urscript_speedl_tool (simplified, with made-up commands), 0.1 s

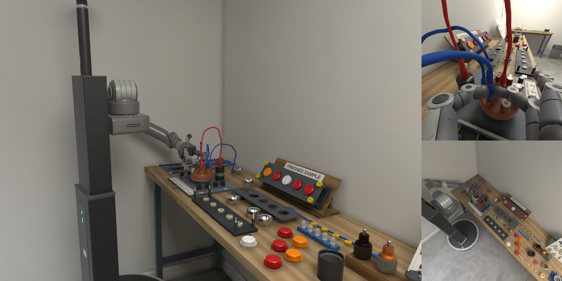R -50 448 1767, 65 29 -70, -73 1 -68, 7, tips 0 -18 157, 30 95 176, 0 13 160, -30 94 176. Base. Camera 558, 0 18 98, 100 -1 0

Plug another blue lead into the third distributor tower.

speedl(in_tool([-0.030, 0.002, 0.001, 0.00, 0.00, 0.00]), a=5)
rq_move(255)
set_thumb([0.000, 0.020, -0.019])
set_index([0.000, 0.000, 0.000])
set_middle([0.000, -0.021, -0.019])
set_ring([0.000, 0.000, 0.000])
set_base([0.000, 0.000, 0.00])
